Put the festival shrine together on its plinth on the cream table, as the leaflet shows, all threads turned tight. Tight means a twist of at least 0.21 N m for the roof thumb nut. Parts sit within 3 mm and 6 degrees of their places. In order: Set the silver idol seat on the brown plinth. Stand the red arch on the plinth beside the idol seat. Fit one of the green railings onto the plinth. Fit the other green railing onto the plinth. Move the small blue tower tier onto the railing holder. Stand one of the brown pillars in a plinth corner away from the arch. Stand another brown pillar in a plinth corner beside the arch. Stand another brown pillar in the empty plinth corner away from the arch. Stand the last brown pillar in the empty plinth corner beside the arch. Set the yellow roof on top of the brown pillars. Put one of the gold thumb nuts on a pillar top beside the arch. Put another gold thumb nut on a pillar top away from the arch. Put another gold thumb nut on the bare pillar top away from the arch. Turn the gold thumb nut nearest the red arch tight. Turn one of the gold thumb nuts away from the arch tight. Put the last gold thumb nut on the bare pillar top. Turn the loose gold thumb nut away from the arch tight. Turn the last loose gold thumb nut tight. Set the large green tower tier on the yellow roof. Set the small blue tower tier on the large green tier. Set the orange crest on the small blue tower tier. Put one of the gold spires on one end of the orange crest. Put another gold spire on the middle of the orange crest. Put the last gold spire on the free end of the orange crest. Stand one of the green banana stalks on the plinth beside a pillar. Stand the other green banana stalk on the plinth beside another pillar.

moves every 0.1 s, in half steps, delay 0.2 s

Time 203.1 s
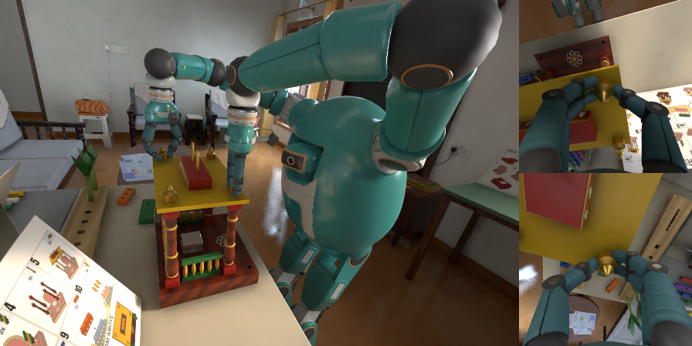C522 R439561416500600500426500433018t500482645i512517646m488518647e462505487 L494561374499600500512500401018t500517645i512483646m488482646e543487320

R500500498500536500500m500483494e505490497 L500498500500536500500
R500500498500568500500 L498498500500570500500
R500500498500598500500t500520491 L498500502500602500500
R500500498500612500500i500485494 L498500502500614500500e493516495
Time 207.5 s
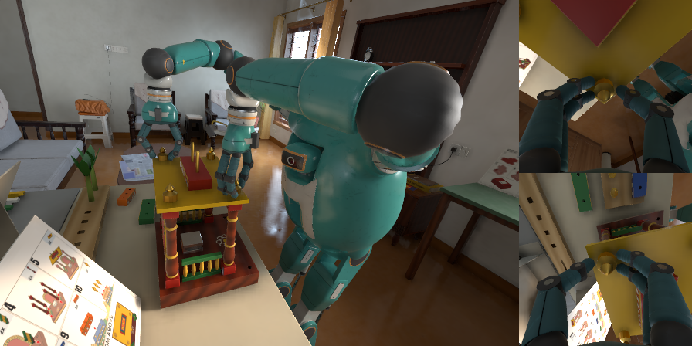C522 R438561416500600500591500541031t500475645i512524647m488524647e467491483 L494561375500600500526500597030t500524645i512477646m488477647e538504315

R502504498500386500500 L500502498500384500500
R500500498500386500500 L498500500500384500500e505478505
R502498500500386500500e493512505 L498500498500384500500
R502500500500388500500 L498500498500386500500
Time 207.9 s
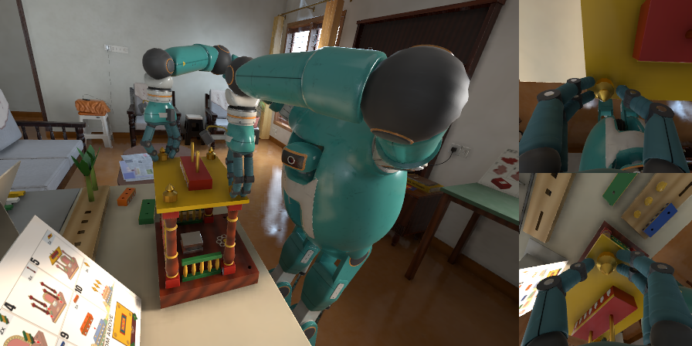C522 R439561415500600500529500596031t500475645i512524647m488524647e465495484 L494561375500600500444500583030t500524645i512477646m488477647e539500316

R502498500500386500500 L500500498500384500500
R502500500500386500500 L498498498500384500500e507476509
R502502502500388498500 L500500498500386498500
R502500500500386500500 L500500498500384500500
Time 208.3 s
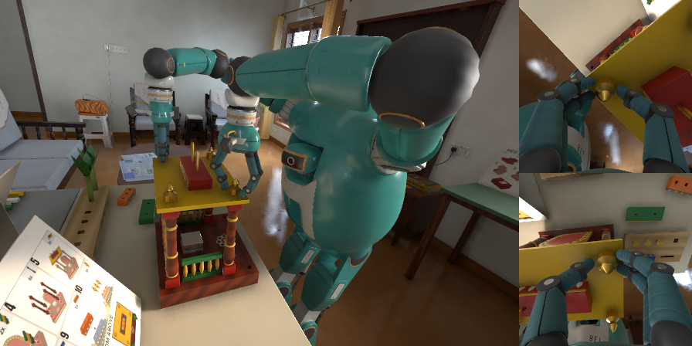C522 R439561415500600500448500586031t500475645i512524647m488524647e464498485 L493561374499600500401499512030t500524645i512477646m488477647e540496317

R502502500500386500500e495512503 L500502498498384500500
R500500502500386500500 L500500498498384500500
R500500502500388498500 L500498500500386500500e507476509
R500500502500386498500 L502500498500384500500
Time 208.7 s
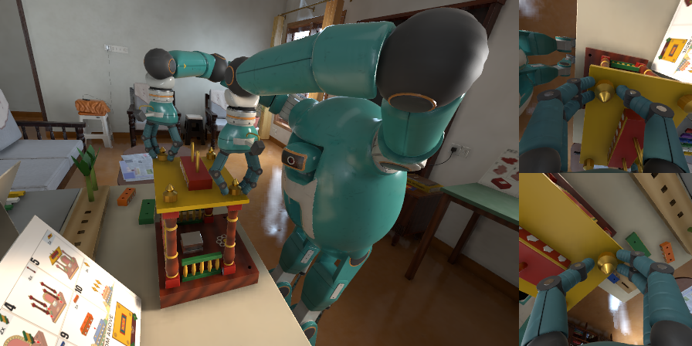C522 R439561416500600500402500518031t500475645i512524647m488524647e463501486 L493561374500600499426499433030t500524645i512477646m488477647e541492318

R500500502500386500500e497510504 L502500498500386500500
R500500502500394500500 L502500498500394500500
R500500500500434500500 L502498500500432500500
R500502500500476500500 L502500500500474500500
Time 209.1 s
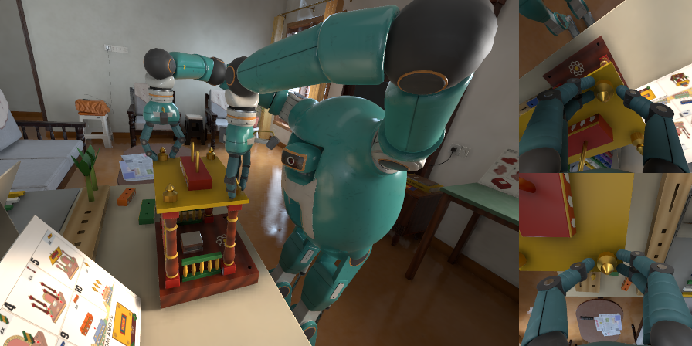C522 R439561416500600500420500440031t500475645i512524647m488524647e462504487 L494561374500600499500499400030t500524645i512477646m488477647e543487320

L500500500
hold
Rt500504500i500495500m500495500 Lt500496500i500504500m500504500
Rt500505500m500494500 Lt500495500i500505500m500505500
Rt500505500i500495500m500494500 Lm500505500
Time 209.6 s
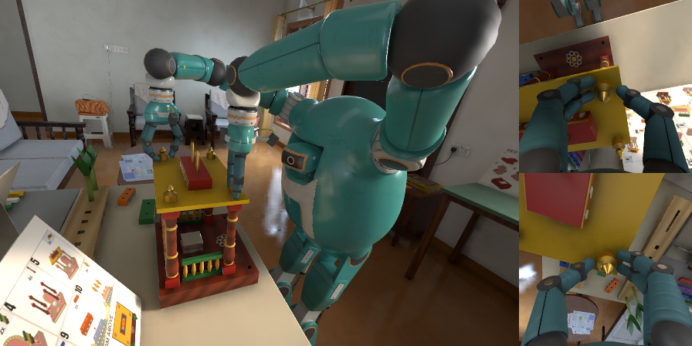C522 R439561416500600500427500432030t500476645i512523647m488523647e462505487 L494561374500600499512500401029t500524645i512477646m488478647e543487320

Rt500505500i500494500m500494500 Lt500495500i500505500m500502500
Rt500505500i500494500m500499499 Lt500501500i500505500m500500499
R500500500t500505498i500496498m500495498 L500500500t500492497i500506498m500507497
Rt500513494i500490495m500488495 Lt500484493i500512495m500514495
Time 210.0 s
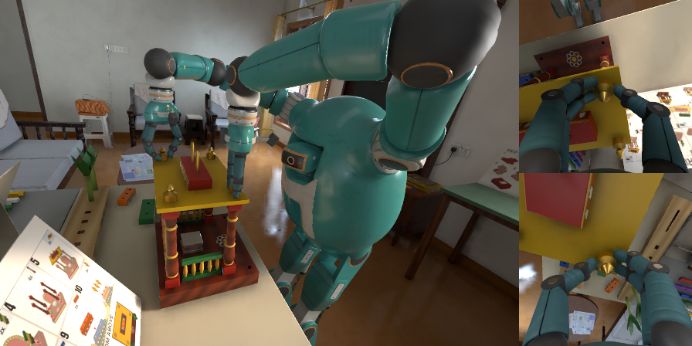C522 R439561416500600500427500432021t500481646i512518648m488519647e462505487 L494561374500600500511500401021t500520645i512482647m488480646e543487320

Rt500516492i500487494m500485494 Lt500483493
Rt500516493m500486495
Li500511496
Ri500488496 L498500500
hold
R500500500500502500500 L498500500500502500500
R500500498500516500500 L498500502500516500500t500483493i500513495m500514496
R500500498500536500500 L498500502500538500500t500480491i500515494m500516495
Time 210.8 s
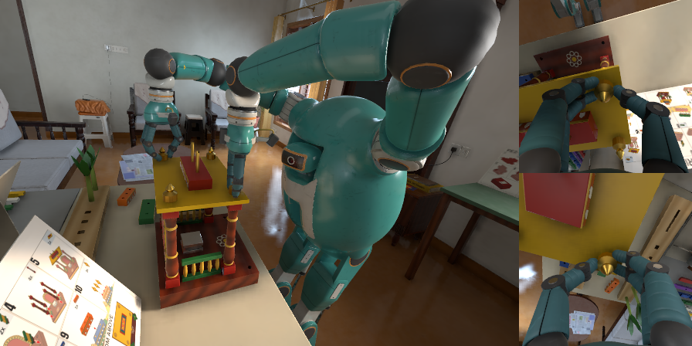C522 R439562416500600500426500432019t500482645i512517646m488518646e462505487 L494561374500600500511500401019t500518645i512483646m488482646e543487320

R500500498500570500500 L498500502500572500500t500478490i500517493m500517494
R500500498500600500500e505486497 L498500502500600500500e495516493
R500500498500612500500 L498500502502614500500
R500500498500614500500t500518493i500486495m500485495 L498500502500618500500
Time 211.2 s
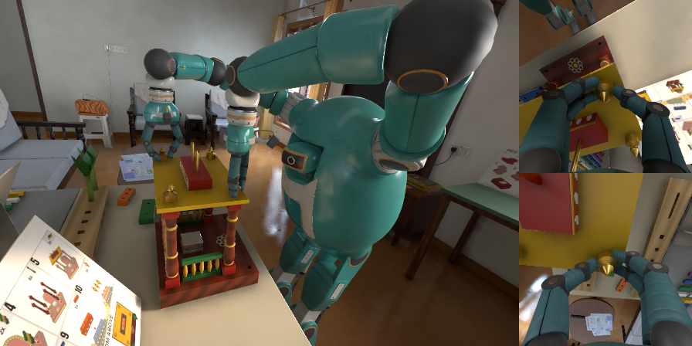C522 R439562416500600500406500465019t500482645i512517646m488518646e462503486 L494561374500600499473499404018t500518645i512483646m488483646e542489319

R498500498500614500500t500520491i500485494m500483494 L497500504500616500500e490518496
R498500498500614500500t500522490i500483493m500481493e507482495 L499500504500616500500
R498500498500614500500 L499500504500616500500
R498500498500616500500 L499500504500618500500
